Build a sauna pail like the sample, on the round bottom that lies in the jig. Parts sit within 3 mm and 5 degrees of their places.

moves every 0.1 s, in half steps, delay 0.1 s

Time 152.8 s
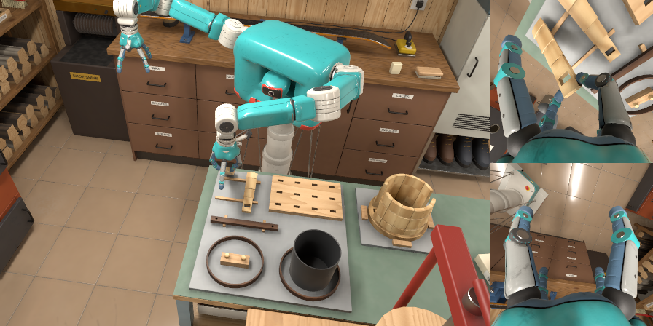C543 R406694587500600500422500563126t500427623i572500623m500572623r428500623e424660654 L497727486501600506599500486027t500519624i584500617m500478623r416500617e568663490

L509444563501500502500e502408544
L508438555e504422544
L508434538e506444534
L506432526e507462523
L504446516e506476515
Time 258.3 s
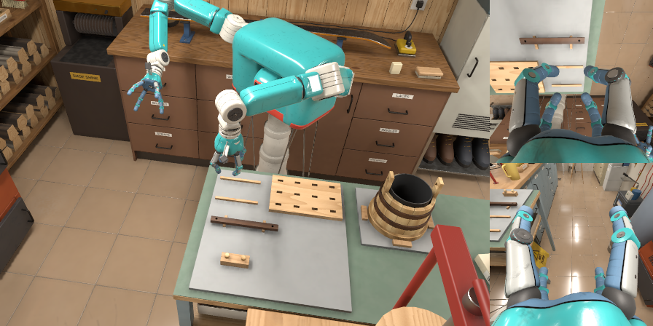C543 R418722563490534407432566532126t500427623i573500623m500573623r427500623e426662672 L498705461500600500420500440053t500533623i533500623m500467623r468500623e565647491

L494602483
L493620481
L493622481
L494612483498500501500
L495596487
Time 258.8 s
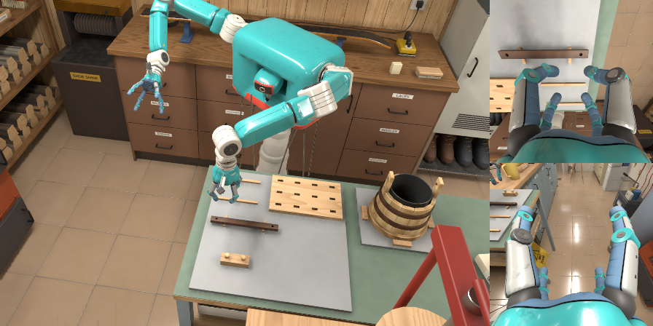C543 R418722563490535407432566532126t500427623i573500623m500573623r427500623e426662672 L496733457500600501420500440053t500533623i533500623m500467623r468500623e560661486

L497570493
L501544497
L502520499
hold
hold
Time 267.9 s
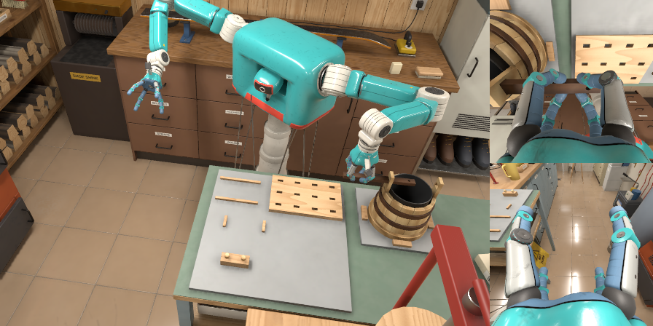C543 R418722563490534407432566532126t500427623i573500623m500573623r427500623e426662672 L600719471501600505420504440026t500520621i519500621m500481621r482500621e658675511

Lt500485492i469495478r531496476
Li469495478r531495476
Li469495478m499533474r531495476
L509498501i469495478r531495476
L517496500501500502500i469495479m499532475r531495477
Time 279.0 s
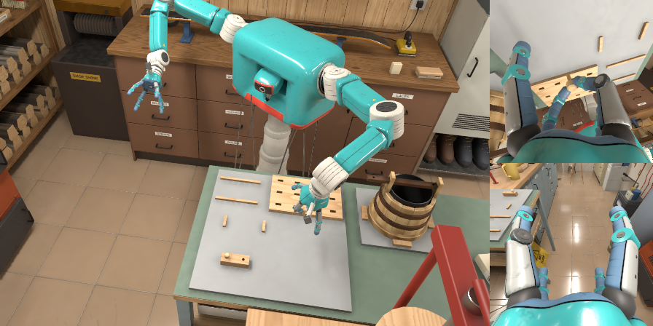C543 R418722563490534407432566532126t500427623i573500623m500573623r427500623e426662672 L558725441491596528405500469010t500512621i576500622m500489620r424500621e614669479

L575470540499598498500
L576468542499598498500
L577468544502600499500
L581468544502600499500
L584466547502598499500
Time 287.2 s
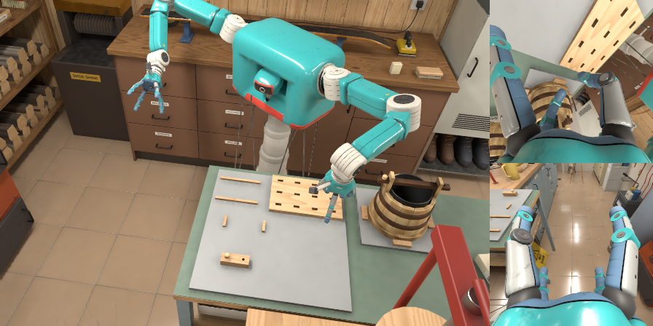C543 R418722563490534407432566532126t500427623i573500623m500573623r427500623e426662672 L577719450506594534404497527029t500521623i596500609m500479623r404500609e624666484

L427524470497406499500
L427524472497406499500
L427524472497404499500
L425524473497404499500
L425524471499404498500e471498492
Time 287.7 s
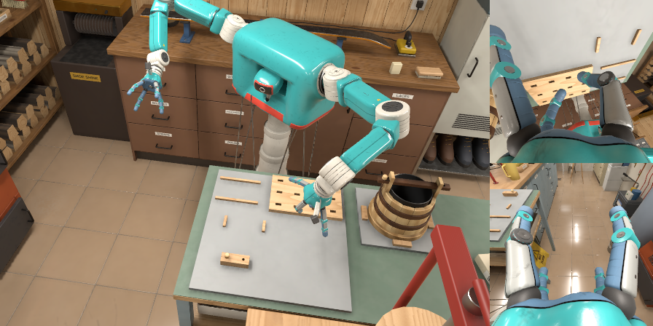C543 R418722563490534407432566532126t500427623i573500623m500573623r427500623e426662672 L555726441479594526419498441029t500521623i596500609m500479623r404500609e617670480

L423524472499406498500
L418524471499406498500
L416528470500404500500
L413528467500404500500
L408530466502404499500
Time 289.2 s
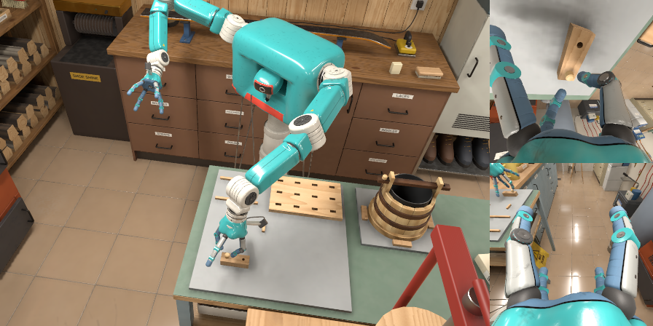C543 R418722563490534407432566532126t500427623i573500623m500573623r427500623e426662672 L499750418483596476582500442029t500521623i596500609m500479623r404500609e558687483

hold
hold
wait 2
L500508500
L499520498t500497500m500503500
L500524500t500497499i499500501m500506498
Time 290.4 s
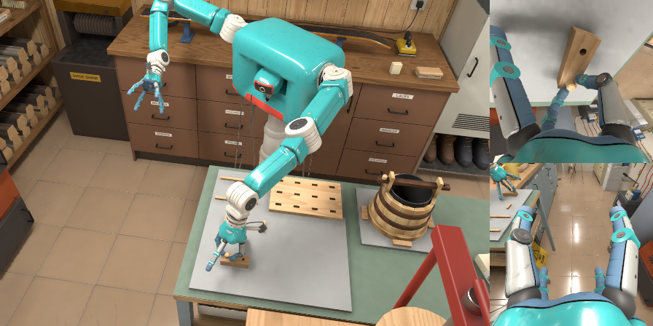C543 R418722563490534407432566532126t500427623i573500623m500573623r427500623e426662672 L499755418483596476582500442014t500515621i595500610m500487621r405500609e556691484

Lt500499500i501500499m500502500r499500500
Lt500491496i496500504m500513493r504500503
Lt500488494i495500504m500518490r505500504
Lt500491496i495500504m500512494r505500504
Li495500504r505500504
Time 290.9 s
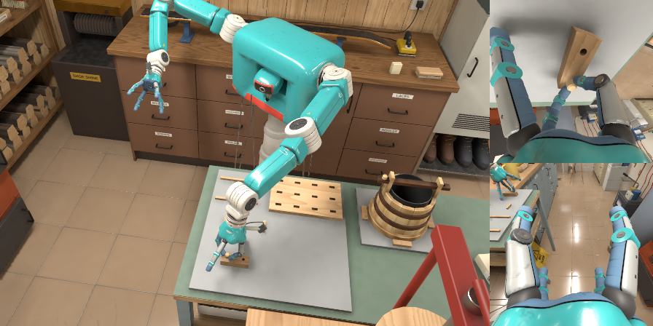C543 R418722563490534407432566532126t500427623i573500623m500573623r427500623e426662672 L499755418483596476582500442010t500513621i593500612m500490621r408500611e556691484

Lt500491495i495500504m500512493r505500504
Li494500504m500513493r506500504
Lt500490495i495500504m500514492r506500504
L501494502i496500503r506500503
L500482500i496500502m500515492r506500503
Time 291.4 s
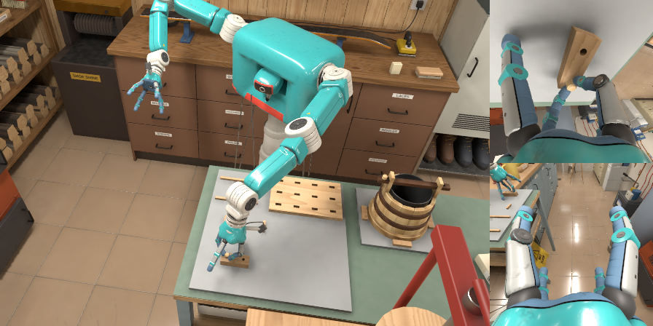C543 R418722563490534407432566532126t500427623i573500623m500573623r427500623e426662672 L499755418483596476582500442010t500513622i585500617m500489621r415500617e556691484

L502468499t500489494i499500500m500515491r506500503
L501456502m500516491r506500503
L505450502t500488493i498500501
L521446505500504500500i495500502m500517490
L544446509500508500500
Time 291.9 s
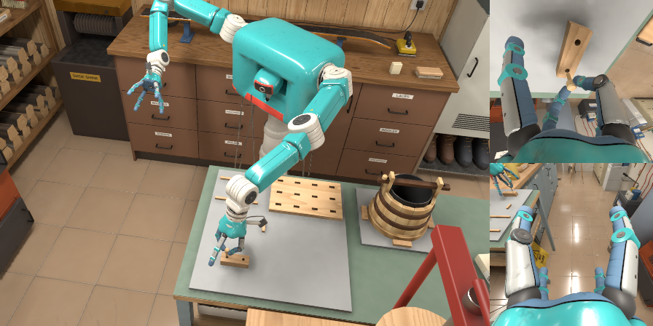C543 R418722563490534407432566532126t500427623i573500623m500573623r427500623e426662672 L499747418483596476582500442009t500513622i582500619m500490621r424500621e558686483

L571452518500510500500i496500502e604426471
L588460524500512500500t500487493i497500501m500518489
L601464530500514500500
L612464530500518500500
L619462532500520500500
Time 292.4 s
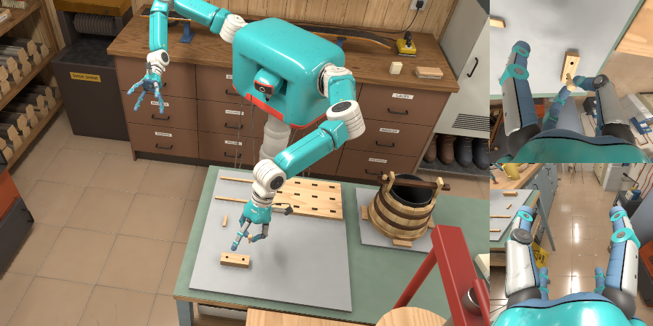C543 R418722563490534407432566532126t500427623i573500623m500573623r427500623e426662672 L519735423481596477576500435009t500512622i575500622m500490621r425500622e586668477

L622460533502522499500
L622460533502524499500
L621460531500526500500
L621460531500526500500
L621460531502526499500
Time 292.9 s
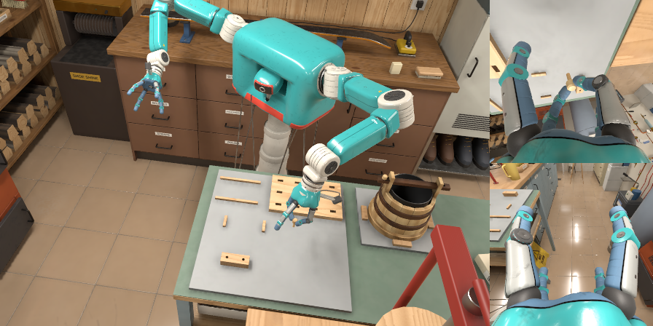C543 R418722563490534407432566532126t500427623i573500623m500573623r427500623e426662672 L551726431476595482560500420009t500512622i575500622m500490621r425500622e622662484

L623462530501526497500
L623462530501526497500
L621462531502528499500
L621460531500528500500
L621462531500528500500e562526562
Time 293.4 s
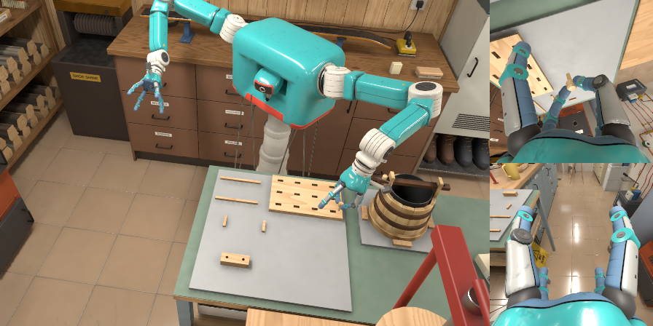C543 R418722563490534407432566532126t500427623i573500623m500573623r427500623e426662672 L584716440473596489538500408009t500512622i575500622m500490621r425500622e647664500

L621462531502526499500
L621462531502526499500
L621462531501526497500
L619462532499526498500e527516543
L619462532500524500500e521516533
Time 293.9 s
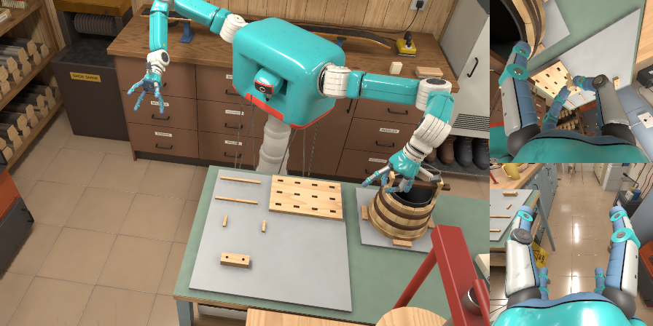C543 R418722563490534407432566532126t500427623i573500623m500573623r427500623e426662672 L617706448471596496514500401009t500512622i575500622m500490621r425500622e661670516

L621462531502522499500e514496531
L621462531502520499500e506464534
L619464532499520498500e499448532
L619466532499518498500e492446524
L604498527499514498500e493460515
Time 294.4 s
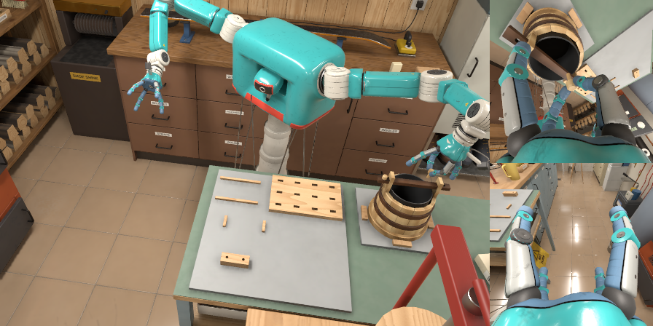C543 R418722563490534407432566532126t500427623i573500623m500573623r427500623e426662672 L650696457470595502494500400009t500512622i575500622m500490621r425500622e664665526

L577548518500510500500e501488513
L547570512500508500500e507510512
L521562505
L504538500
L498516501
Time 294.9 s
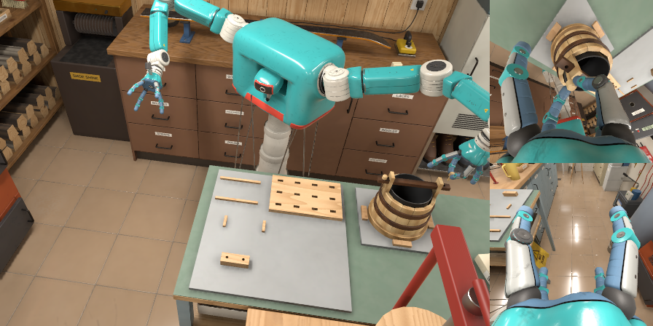C543 R418722563490534407432566532126t500427623i573500623m500573623r427500623e426662672 L668707461470595505485500401009t500512622i575500622m500490621r425500622e664662529

hold
hold
hold
hold
L498502501497500497500
L495506504496500495500
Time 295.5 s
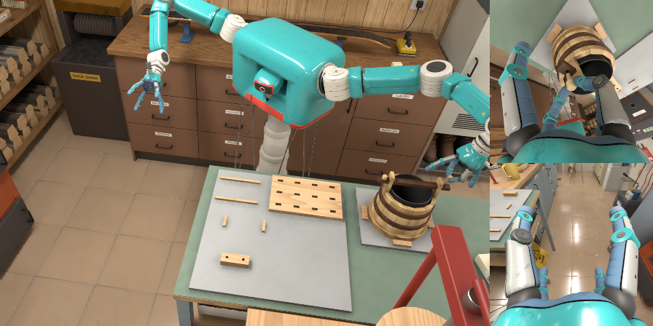C543 R418722563490534407432566532126t500427623i573500623m500573623r427500623e426662672 L668709461471596504485500401009t500512622i575500622m500490621r425500622e664662529

L496508506497500497500
L499508503
L500508500
L500506500
hold
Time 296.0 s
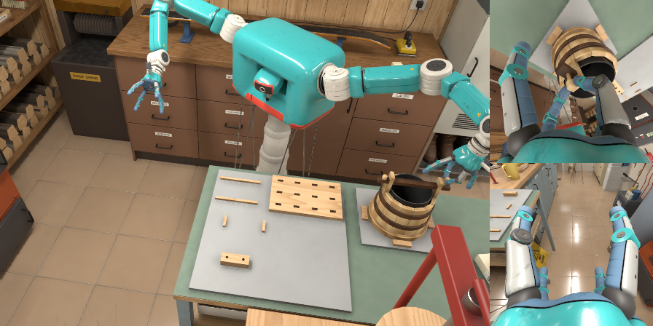C543 R418722563490534407432566532126t500427623i573500623m500573623r427500623e426662672 L667712462473596502485498401009t500512622i575500622m500490621r425500622e665663532

L501500502
hold
hold
L500502500
L500508500
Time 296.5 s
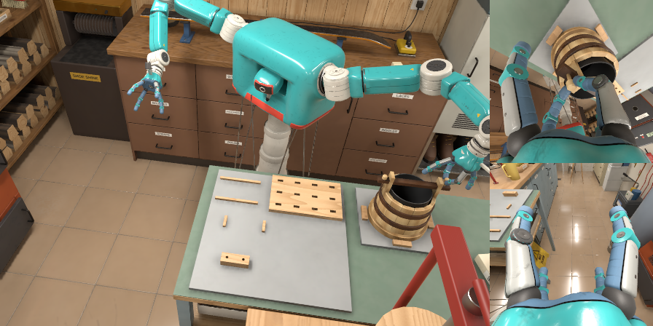C543 R418722563490534407432566532126t500427623i573500623m500573623r427500623e426662672 L667712462473596502485498401009t500512622i575500622m500490621r425500622e665663532

L500512500
L500512500t500486492m500517490
L501510502
L501506502t500490494m500513493
Lt500497498m500505497
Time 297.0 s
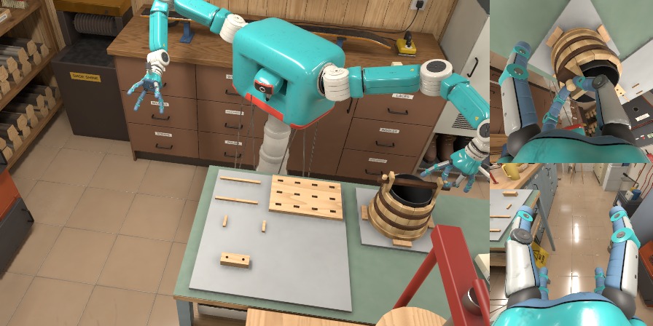C543 R418722563490534407432566532126t500427623i573500623m500573623r427500623e426662672 L667716462473596502485498401009t500512622i575500622m500489622r425500622e665663532

Lt500501500m500500499
L502498499t500502500m500498500
Lt500503500m500497500
Lt500504500m500496500
Lt500505501i509500495m500494501r490500495
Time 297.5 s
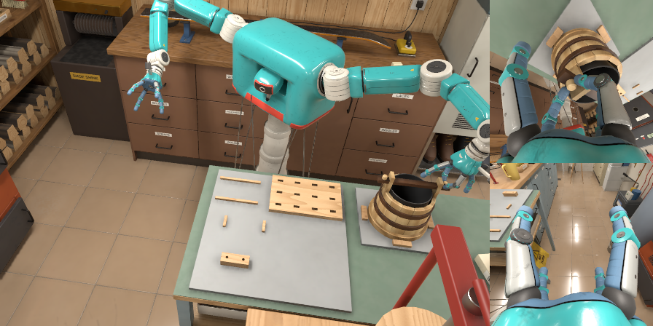C543 R418722563490534407432566532126t500427623i573500623m500573623r427500623e426662672 L667716462473596502485498401016t500515622i575500622m500486622r425500622e665663532

Lt500504501i515500492m500494501r488500494
Lt500503501i514500492m500495501r486500491
Li509500494r488500491
L501496502i508500494r492500494
L501484502r494500495
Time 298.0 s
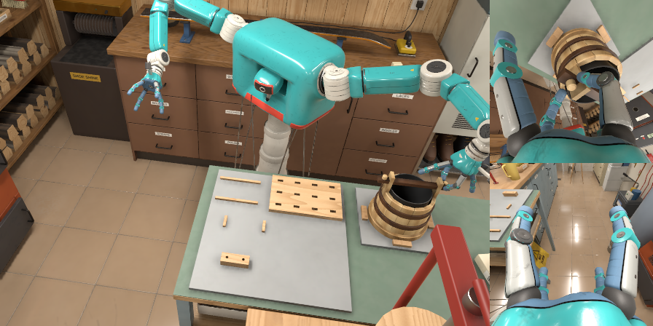C543 R418722563490534407432566532126t500427623i573500623m500573623r427500623e426662672 L667716462473596502485498401027t500520623i590500613m500480623r408500612e665663532

L500470500t500504500i505500496m500496500
L504460499t500511500m500489500r499500499
L509456496r497500497
L525452488r497500497
L542452482r497500497
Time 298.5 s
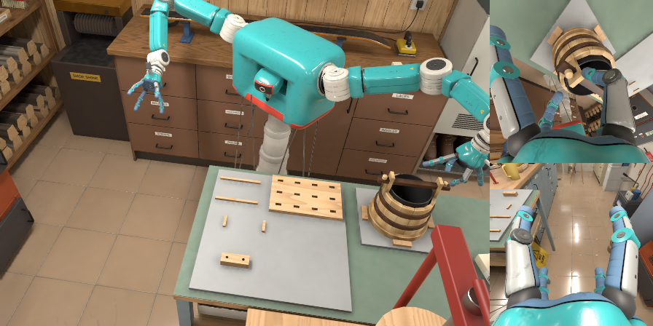C543 R418722563490534407432566532126t500427623i573500623m500573623r427500623e426662672 L669707461473596502485498401046t500530623i596500609m500471623r406500610e664661531

L551454476r498500498
L553456476
L544464481
L532474488
L519484493500498500500r498500498
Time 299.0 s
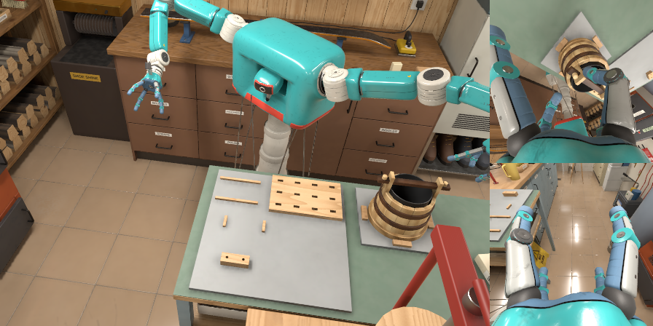C543 R418722563490534407432566532126t500427623i573500623m500573623r427500623e426662672 L681696455473596502485498401049t500532623i596500608m500469623r406500611e657661514

hold
hold
Lr498500498
L503498501
Lr498500498
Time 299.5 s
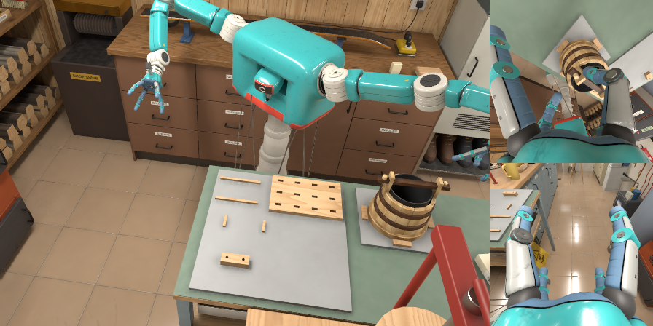C543 R418722563490534407432566532126t500427623i573500623m500573623r427500623e426662672 L683695455473596502486498401049t500532623i596500608m500469623r408500612e652662507

Lr498500498
Lr498500498
Lr498500498
hold
hold
Lr496500497
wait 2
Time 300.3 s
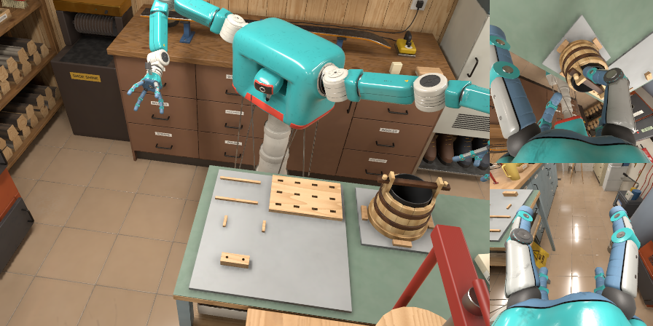C543 R418722563490534407432566532126t500427623i573500623m500573623r427500623e426662672 L683695455473596502486498401049t500532623i596500608m500469623r409500613e652662507

Lr497500497
Lr497500497
Lr497500497
hold
hold
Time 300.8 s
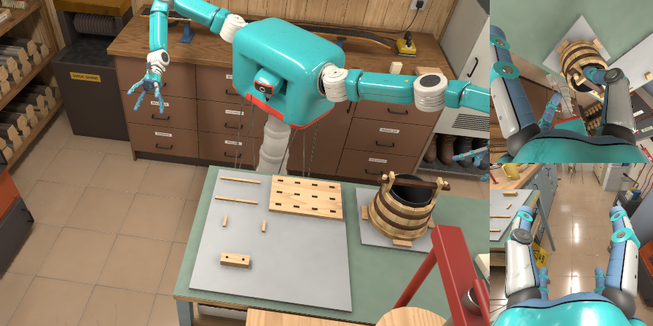C543 R418722563490534407432566532126t500427623i573500623m500573623r427500623e426662672 L683695455473596502486498401049t500532623i596500608m500469623r407500611e652662507

hold
hold
hold
hold
hold
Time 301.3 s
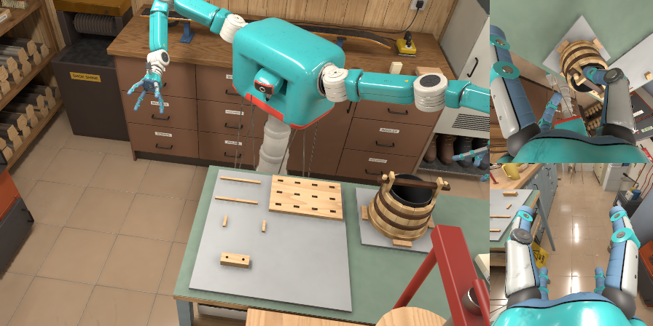C543 R418722563490534407432566532126t500427623i573500623m500573623r427500623e426662672 L683695455473596502486498401049t500532623i596500608m500469623r407500611e652662507

done
